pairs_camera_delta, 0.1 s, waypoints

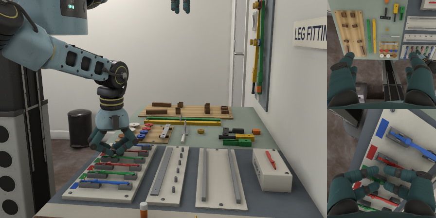R -134 123 833, -2 95 30, 94 -8 32, 7, tips 19 -12 109, 19 11 109, -19 12 109, -19 -12 109. L 59 -335 1035, 1 97 23, -13 23 -97, 112, tips 19 66 131, 19 -66 131, -19 -66 131, -19 66 131. Base. Camera 316, -1 -97 -23

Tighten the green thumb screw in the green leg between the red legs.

R: position x=-10 y=-3 z=-11 rotation rx=-0.4 ry=-48.1 rz=-10.6 thumb thumb_x=+0 thumb_y=+0 thumb_z=+0 index index_x=+0 index_y=+0 index_z=+0 middle middle_x=+0 middle_y=+0 middle_z=+0 ring ring_x=+0 ring_y=+0 ring_z=+0 | L: position x=+0 y=+0 z=-1 rotation rx=+0.0 ry=+0.0 rz=-0.1 | base forward=+0 left=+0 turn_left=+0.0
